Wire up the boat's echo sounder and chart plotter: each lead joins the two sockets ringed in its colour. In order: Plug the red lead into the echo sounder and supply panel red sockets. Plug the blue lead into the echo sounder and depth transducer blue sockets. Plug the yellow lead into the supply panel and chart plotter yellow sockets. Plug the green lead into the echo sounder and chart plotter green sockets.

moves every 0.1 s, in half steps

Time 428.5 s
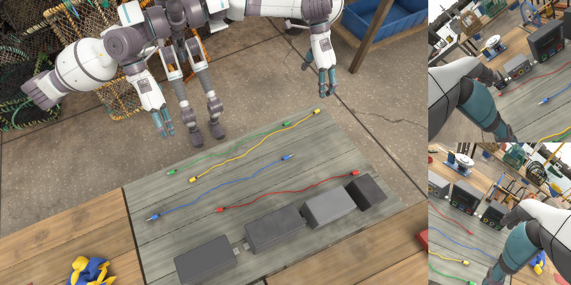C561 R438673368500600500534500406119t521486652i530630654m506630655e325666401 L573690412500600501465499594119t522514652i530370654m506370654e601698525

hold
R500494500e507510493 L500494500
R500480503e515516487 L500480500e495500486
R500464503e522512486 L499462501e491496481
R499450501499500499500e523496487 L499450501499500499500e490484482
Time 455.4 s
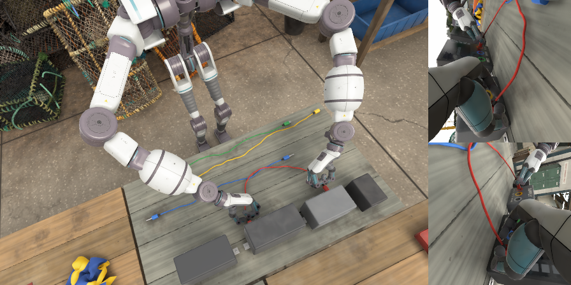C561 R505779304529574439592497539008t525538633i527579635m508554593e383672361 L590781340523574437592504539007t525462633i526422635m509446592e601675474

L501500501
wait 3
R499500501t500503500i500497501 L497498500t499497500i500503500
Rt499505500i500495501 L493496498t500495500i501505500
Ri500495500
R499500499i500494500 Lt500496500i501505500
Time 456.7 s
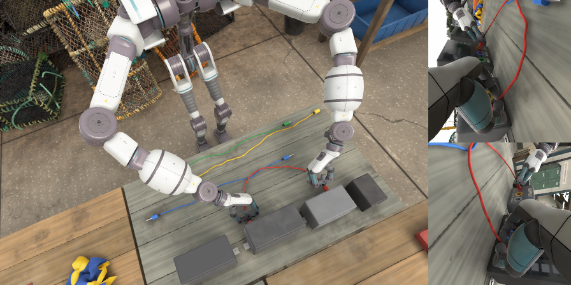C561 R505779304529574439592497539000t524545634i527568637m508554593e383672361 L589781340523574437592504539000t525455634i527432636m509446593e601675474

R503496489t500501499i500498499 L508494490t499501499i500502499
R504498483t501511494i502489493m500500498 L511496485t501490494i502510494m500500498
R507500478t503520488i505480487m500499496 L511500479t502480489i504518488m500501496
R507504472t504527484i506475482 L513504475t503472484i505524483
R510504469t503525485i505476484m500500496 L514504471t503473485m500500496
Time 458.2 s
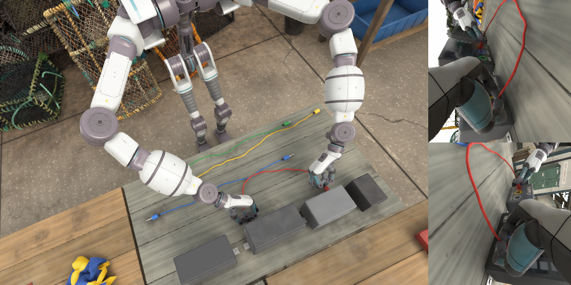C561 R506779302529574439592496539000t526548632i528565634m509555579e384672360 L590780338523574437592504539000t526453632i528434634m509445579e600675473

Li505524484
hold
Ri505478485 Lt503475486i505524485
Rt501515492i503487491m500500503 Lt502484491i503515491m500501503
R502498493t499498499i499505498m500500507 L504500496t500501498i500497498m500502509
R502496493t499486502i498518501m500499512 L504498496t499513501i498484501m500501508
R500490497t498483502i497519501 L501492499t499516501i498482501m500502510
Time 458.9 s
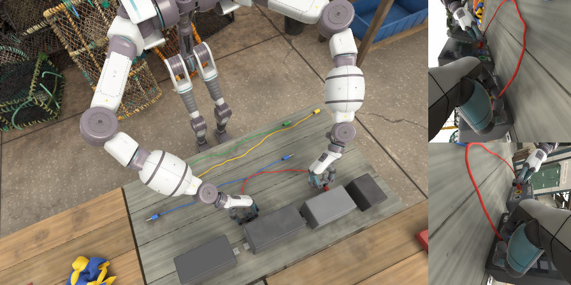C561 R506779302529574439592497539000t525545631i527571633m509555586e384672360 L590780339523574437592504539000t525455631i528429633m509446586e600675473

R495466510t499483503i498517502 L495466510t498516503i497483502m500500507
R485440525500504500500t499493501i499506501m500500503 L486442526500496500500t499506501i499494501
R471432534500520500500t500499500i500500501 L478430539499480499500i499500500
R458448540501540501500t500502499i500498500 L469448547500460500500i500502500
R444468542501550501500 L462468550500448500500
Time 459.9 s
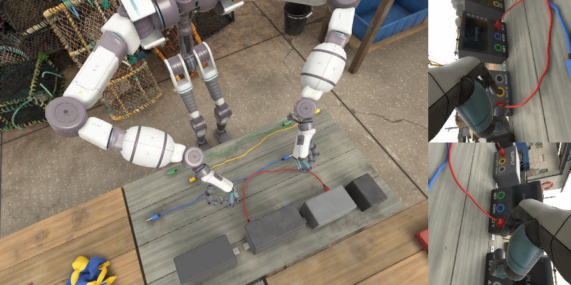C561 R475763315489575434598497480017t524532633i525584635m509554593e358664367 L577765359555575462553504585016t524467633i525416635m509446593e607659484

R371504503499546501500e428508533 L459504545500454500500
R370506496499544501500e432506535 L461506538500456497500
R369508492499542501500e433506536 L462512532500458497500
R369510489499540501500e439504537 L462512529500460497500
R369514486501540501500e441504537 L463516528501458499500
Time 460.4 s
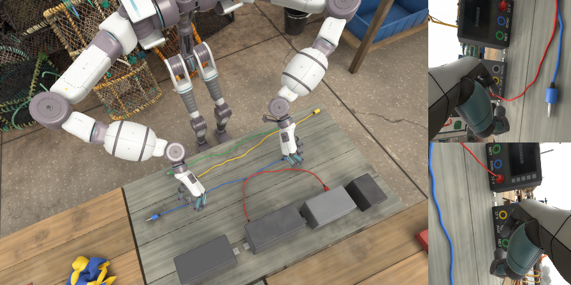C561 R440765315465574443583496445017t524532633i525584635m509554593e340665376 L568767371565574486517504598016t524467633i525416635m509446593e604665477

R371514482501542501500e450502534 L465514524500458500500
R371518479499544501500e459504529 L468522521500456500500
R374524477499546501500e468506524 L471526518501452499500
R391532477501548501500e490512509 L474534513501452499500
R412532477501546501500e506512497 L478534506501454499500
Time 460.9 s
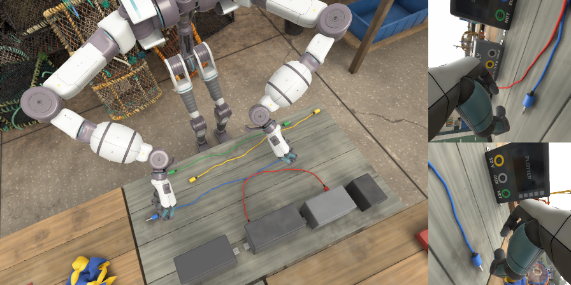C561 R407770311446575461556497417017t524532633i525584635m509554593e330667383 L560772378566575512478503598016t524467633i525416635m509446593e595676464

R446532484499534501500e519512488 L487536501501464499500
R471532491499522501500 L493534498501478499500
R490518495499510501500 L499520499499490499500
hold
L499502501500500500500
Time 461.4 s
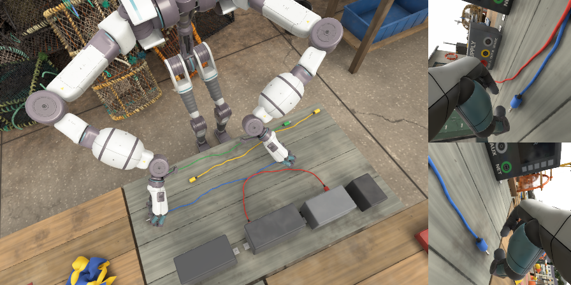C561 R399776309440574471541497409017t524532633i525584635m509554593e333669382 L558778379563574524461504592016t524467633i525416635m509446593e589683459

hold
R501504499i500498500 L499502499t500499500i500502500
R501516501 L497512500t500498499i501503499
R501530504500502500500t501504499i501494498m500500498 L494526500t500499500i500501500
R501544507t500501500i500499500m500500501 L496540501
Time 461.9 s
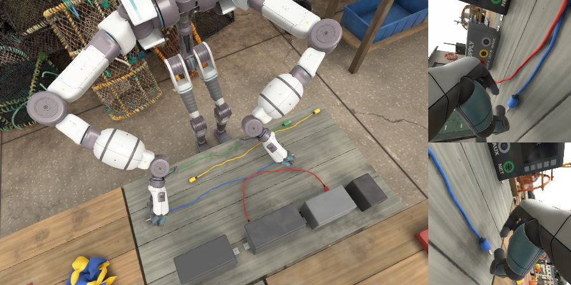C561 R399779310439574471540497409014t524533633i526582635m509554592e334670381 L557781379563574524461503592014t524466633i526418635m509446593e588684458

R500548506i500501500m500500501 L497542500
R500542503 L499538501e490520495
R501530501 L497528500e493512495
R500514500 L500514500499500501500e497504497
L500506500
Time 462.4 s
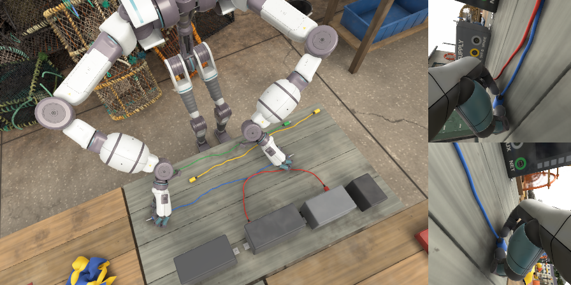C561 R399788311439574471540497408014t524534633i526583635m509554593e337674379 L557789379563574524461503592014t524466633i526417635m509446593e586689457

hold
hold
R500502500t501501500i500499500 Li500502500
R500504500t500504500i500495500 L500504500t500497500i500505500
R500506500e504496496 Li501505500
L500506500t501496500i501505500
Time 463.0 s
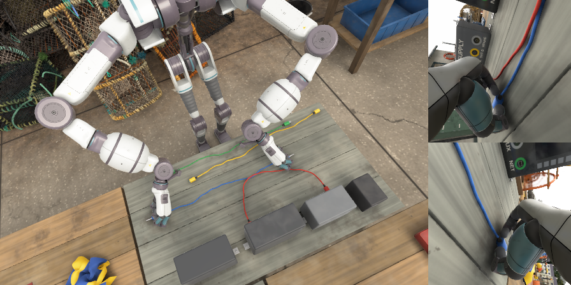C561 R399788311440574471540496408010t524537633i526580635m509554593e337674379 L557789379562575524461504592010t524464633i526421635m509446593e586689457

R500506500t501502500i501495500 L500504500i501505500
R500504500 Li501505500
R500506500t500502500 Lt500498500
Ri500495500 L501506501t500498500i500505500
R499506501t500502500 Lt500497500i500505500
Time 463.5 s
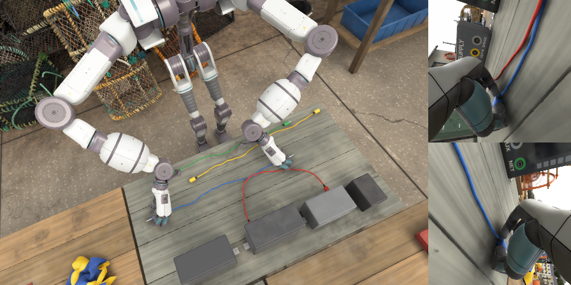C561 R400788310440574471540496408006t524539633i526577635m509554593e338674379 L557789379562575523461504592005t524461633i527425635m509446593e586689457

R500500503t500503500i500495500 L501500501t500496500
R511478503503494500500t500504500i500495500 L506476503503504500500t500499499i500502499
R528450507503486500500t500499500i500499500 L514450504503512500500t501494497i501506496m500500497
R557430513501470501500t501503498i501497497m500500498 L530430500500530500500t501489495i502511494m500501496e547432541
R585432523503456503500t501507497i501494496m500499496 L539434505500544500500t502488494i502512494e559422560
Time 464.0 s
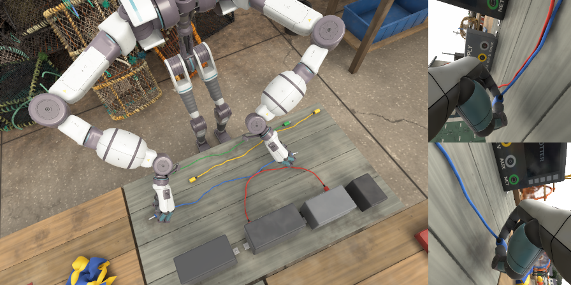C561 R408778312444574463553498415003t524540633i527574635m509554592e334671380 L561779379565574515474503597002t524459633i527427635m509446590e592682461

R608444527504450504500t501506497i501495497e506472492 L552444504500552500500t501490495i502510495m500500496e565424578
R620452526506450503500t501507497i501494497m500500496e522476483 L558454502500550500500t502488495i502511494m500500496e561432588
R629462524506452503500t501508497i501493497m500500496e537482475 L562464498500548500500m500500496e555440591
R632470524504456504500t501509496i502491496m500500496e547486468 L564470496501546501500t502487495i503513494m500500496e546448590
R631476522504458504500t501510495i502490495m500500496e559488463 L565476495501544501500m500500496e541458587
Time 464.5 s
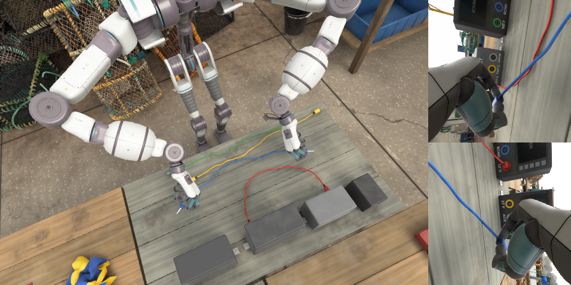C561 R440767318460574446583503444002t524541632i527574635m509554586e341665376 L575768377566574487516502599002t524459633i528427635m509446584e606666482

R632474521503460503500t501512495i502489494m500500496e566486462 L568476492499542501500
R634480520503460503500m500500496e571486463 L570480491499540501500t502487494i501513493m500499497e530486586
R635484518503460503500t502513495i502487494m500500496e577486463 L571484489500540503500e526494582
R634486514503460503500m500501497e581484465 L572488484500540503500
R632492512503460503500e587482468 L573490483499542501500m500499498
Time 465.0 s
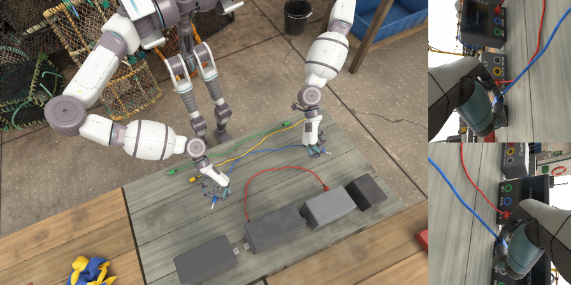C561 R474763322478574436597508476002t524542633i527574635m509554580e360662366 L592764373557574465549503587002t524459633i527427636m509445580e612660501

R634490505503458503500e591478469 L573492477500544500500
R633494501503454503500m500501499e596476472 L575494476501546501500
R631500495501452504500e599472475 L577502469501548501500
R625500487500448503500e604462481 L578498462499552501500
R609504477501448504500e604456487 L570504458501552501500
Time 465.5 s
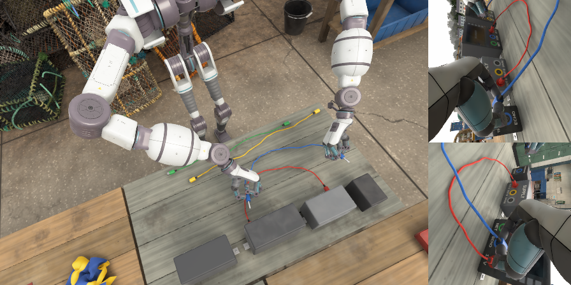C561 R509762321503574432598512517002t524542633i527574635m509556579e386655359 L610763365537574444581503559003t524459633i527427636m509444578e612656502

R585506469501452504500e597452494 L559508458501548501500
R556506463500466503500e577462498 L539508457500534500500
R530508468499478501500 L524510464500520500500
R512506481500490500500 L511504479500510500500
Rt502509496i502490495 Lt502491496i502510495
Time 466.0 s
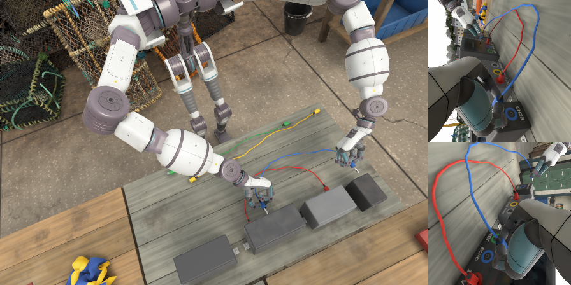C561 R520764314516574434591514539002t524542633i527574635m509556579e403647358 L618765356523575438592504539003t524459633i527427636m509444578e609661489

Rt501505498i501494497m500500499 L499498501t501495498i501506497
hold
hold
hold
R499502499 L500502497
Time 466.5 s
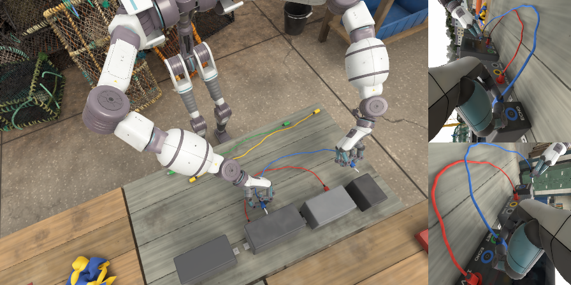C561 R520763314516574434591514538003t524542633i527574635m509556578e403647358 L617765357524574438592504539003t524459633i527427636m509444578e609661489

R499502499 L500502497
hold
hold
hold
R499512501503500500500 L501512501501500501500
R494526500 L501526501
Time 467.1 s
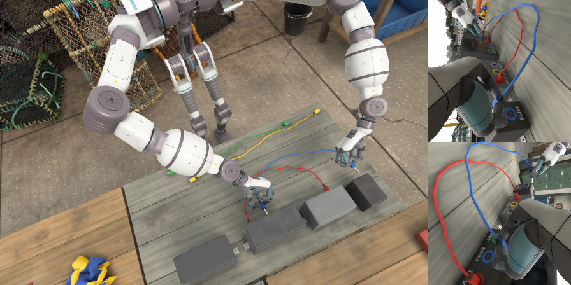C561 R520765314516574435591513539003t524542633i527574635m509556578e403647358 L618766357523575438592504539003t524459633i527427636m509444578e608662489

R492542500506500500500 L500542503503500503500
R490546495508502500500 L501546501503500506500
R492544494510502499500 L501544499502500509500
R493540493510502499500 L503542497504498507500
R498532491509500498500 L503532494503498506500
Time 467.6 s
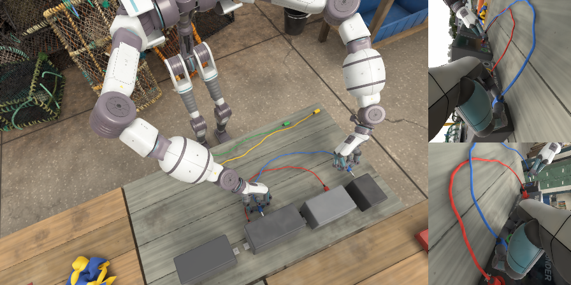C561 R518776313516579441592510538003t524542633i527574635m509556578e405653358 L618777357519578440591508540003t524459633i527427636m509444578e606670485

R502516487506500497500 L503516489
R502508490503500500500 L505506490
R503502492 L505504490
R503500492 L505502490
R503500489 L505500490
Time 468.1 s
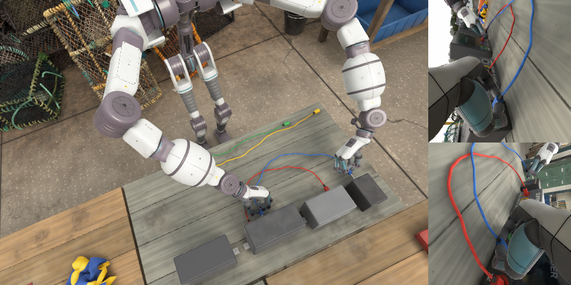C561 R518778311516580442592509538003t524542633i527574635m509556578e409653358 L619779354519578440591509540003t524459633i527427636m509444578e604674482

R503500489 L505498490
R505500490 L503500492
L502500493
hold
hold
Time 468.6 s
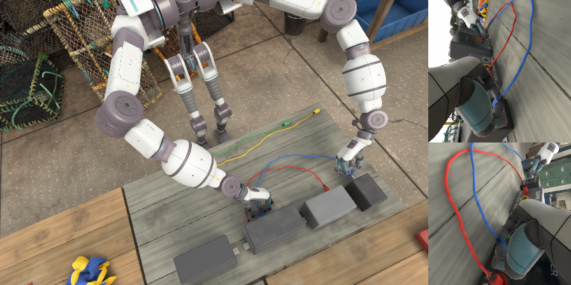C561 R519778309516580442592509538003t524541633i527574635m509556578e411653358 L620779352519578440591509540003t524459633i527427636m509444578e604674480

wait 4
R500498500 L500500503
hold
hold
hold
R501500499t501507497i501493496m500500501 L501500499t501493497i501507496m500500501
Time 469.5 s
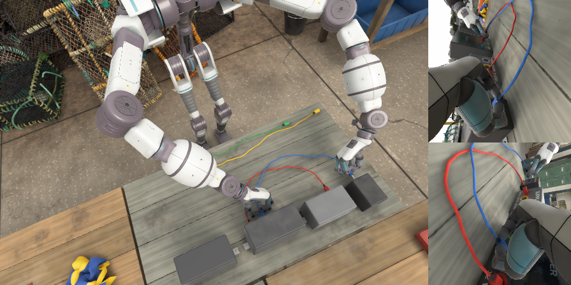C561 R519777309516580442592509538003t524542633i527574635m509556578e411653358 L619779353519578440591509540003t524459633i527427636m509444578e604674480

R503500497t501511495i502489494 L502500496t502489495i502511494
R503500494i502488494 L503500494t502488495i502512494
R503500492t501512495 L505500493t502487495
R503500492t502515493i503485492 L505500493m500500499
R503500492t502512495i503488494 L506500492
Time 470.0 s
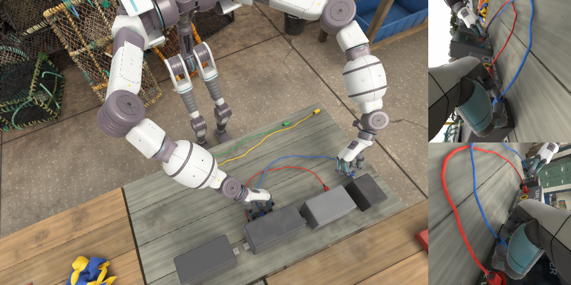C561 R520777308516580442592509538002t524542633i527573635m509556579e412653358 L620779351519578440591509540003t524459633i527427636m509444579e603675479

R503500492t502514494i503486493 L506500492t502486494i503514492
R503502489t502516492i503484491 L506500489t502484492i503517490
R505504488t502519491i503482490 L506502489t503481491i504519489
R506504489t502522489i503480488 L506502489t503479489i505521487
R505502490t503524487i505477486 Lt503476487i505523485
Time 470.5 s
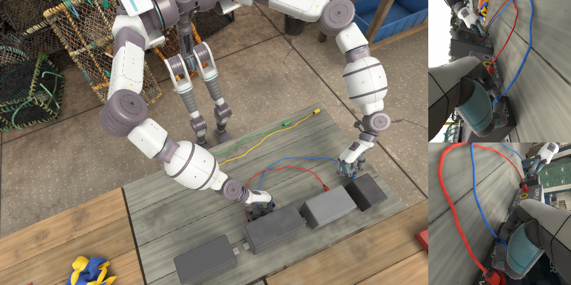C561 R520778306516580442592509539002t525542633i527573636m509556579e415653359 L621779349519578440591509540002t524459633i527427636m509444578e602676477

Rt504526485i506475484 Lt504474485i506525483
R500500497 L503502497
R500502500t503526485 L500502500
hold
hold
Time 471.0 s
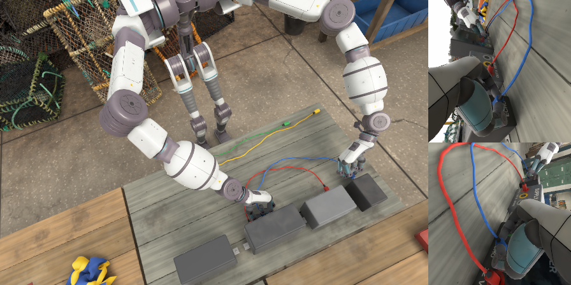C561 R520777306516580442592509539002t525542633i527573636m509556579e414653359 L621778350519578440591509540002t524458633i527427636m509444578e602676477

Lt503476487i505524485
Rt503525486i505477485 Lt503480490i505521488m500499499
Rt502518491i504483490m500500499 Lt502486494i503515492
R500502500t501506497i501494497 L501502501t501495498i501505497m500500499
R500502503t500499500i498500500m500500501 Lt500501500i500500499m500501501
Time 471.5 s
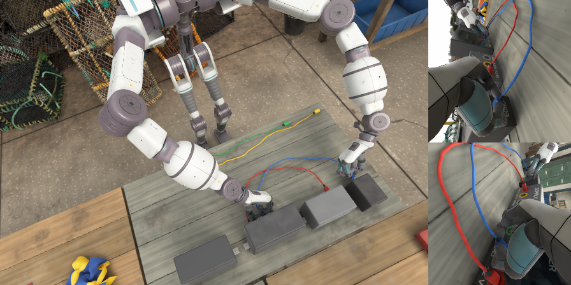C561 R520777306516580442592509538002t524542633i531573636m509556578e414653359 L621779350519578440591509540003t524459633i527427636m509444577e602676477

Ri494502500m500500501 Li500499500
Rt500499500 L501500499i500499500
Rt501499500i499501500 Lt501501500i500499500
R500500503t501497500i499503500 L499500501t501504500i500497500
R495504512494498500500t501496500i499504499 L494504511499502496500t501505500
R492506521487498501500i499503499 L490506522496502493500t500503500
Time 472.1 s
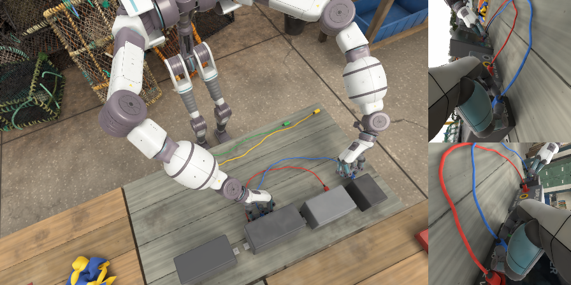C561 R520778307516579441592510539008t525538633i527577636m509556579e412654358 L621779350520577440591508540008t525463633i526423636m509445578e602675478

R487508528486498502500t500499500 L487508528496500490500t499500500i500499499m500501506
R490502525487498501500t499501500m500499506 L487504525495500491500m500500507
R495498515492498500500m500500507 L491500514t500498500m500499509
Rm500500507 L497504506499500499500m500500508
R501500499t500501500m500500507 Lm500501506
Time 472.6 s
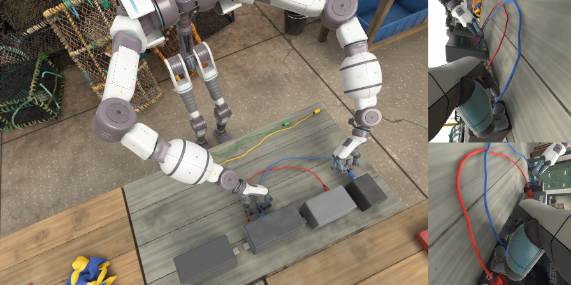C561 R518778311516574434591514539009t524537633i526578635m509555586e403661358 L618780355524574438592504540008t524462633i527422635m509445588e606674485

Rm500499506 L501502499m500501504
Rm500499505
hold
Lm500500501
R499500501 L499498501
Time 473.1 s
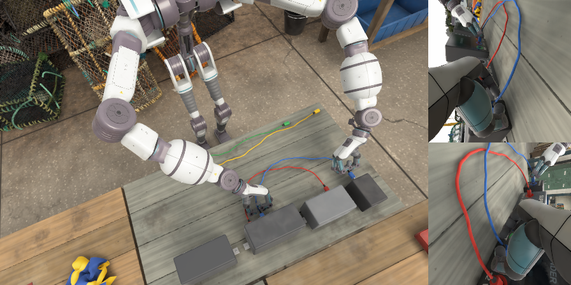C561 R518778311517574435591514539008t524538633i526578635m509554592e403661358 L619780355524574438592504540007t524462633i527422635m509446592e606674485

hold
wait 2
Rt500501500i500498500 Lt500499500i500501500
Rt500504500i501495500 L499498499t500495500i500505500
R501500499
Rt500504500i501495500 L500500497i501505500
